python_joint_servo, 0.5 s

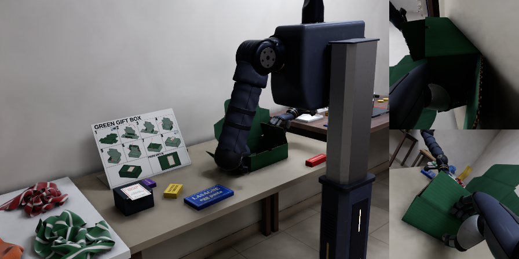R joints 41 45 -68 54 143 -77 -118, 472 -242 94, -4 52 -85, -6 85 52, 45, tips 15 16 124, 21 77 125, 4 76 125, -12 78 122, -28 80 109. L joints 0 23 -41 94 35 -17 -82, 458 35 36, 78 -5 -62, 2 100 -6, 0, tips 17 -40 124, 25 -52 125, 7 -52 125, -10 -43 55, -22 -42 51. Torso joints 829. Base. Camera -809 959 658, 84 -47 -28, -51 -86 -7
right.servo_j([0.720, 0.785, -1.180, 0.934, 2.499, -1.344, -2.058])
right.gripper.move(0.045)
right.move_thumb(0.015, 0.016, 0.124)
right.move_index(0.021, 0.077, 0.125)
right.move_middle(0.004, 0.076, 0.125)
right.move_ring(-0.012, 0.078, 0.122)
right.move_little(-0.028, 0.080, 0.109)
left.servo_j([-0.003, 0.395, -0.721, 1.642, 0.613, -0.303, -1.424])
left.gripper.move(0.000)
left.move_thumb(0.017, -0.040, 0.124)
left.move_index(0.025, -0.052, 0.125)
left.move_middle(0.007, -0.052, 0.125)
left.move_ring(-0.010, -0.043, 0.055)
left.move_little(-0.022, -0.042, 0.051)
torso.move(0.829)
base.move(0.000, 0.000, 0.000)

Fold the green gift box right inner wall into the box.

right.servo_j([0.650, 0.730, -1.087, 1.014, 2.413, -1.264, -1.995])
right.gripper.move(0.046)
right.move_thumb(0.015, 0.017, 0.125)
right.move_index(0.021, 0.078, 0.126)
right.move_middle(0.004, 0.077, 0.126)
right.move_ring(-0.012, 0.078, 0.121)
right.move_little(-0.028, 0.081, 0.109)
left.servo_j([-0.001, 0.397, -0.733, 1.620, 0.610, -0.275, -1.437])
left.move_thumb(0.015, -0.067, 0.111)
left.move_index(0.021, -0.040, 0.119)
left.move_middle(0.005, -0.045, 0.120)
left.move_ring(-0.011, -0.043, 0.055)
left.move_little(-0.021, -0.041, 0.051)
